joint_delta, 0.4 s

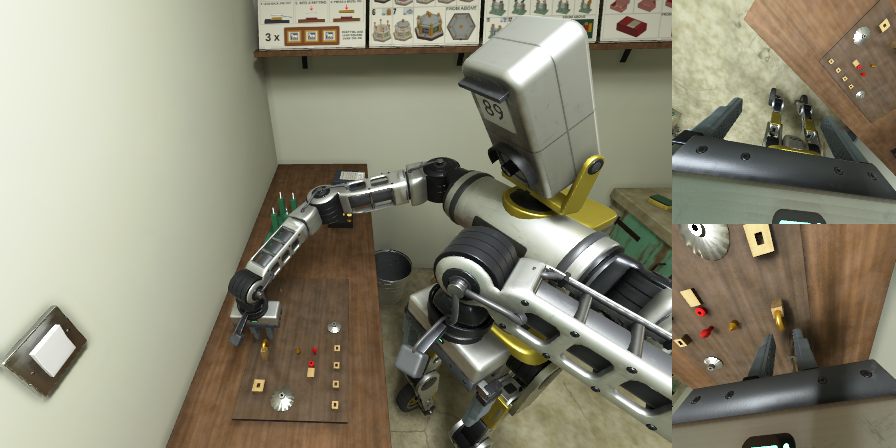R joints 76 31 -88 60 -101 84 -29, 551 -254 80, -5 -10 -99, 86 -51 0, 26. L joints 119 40 -91 107 117 -100 69, 379 140 378, 0 0 -100, 0 -100 0, 110. Torso joints 477. Base. Camera 596 275 809, -36 -71 -61, -88 47 -3

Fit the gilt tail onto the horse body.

R469482494466491464489500 B500500500
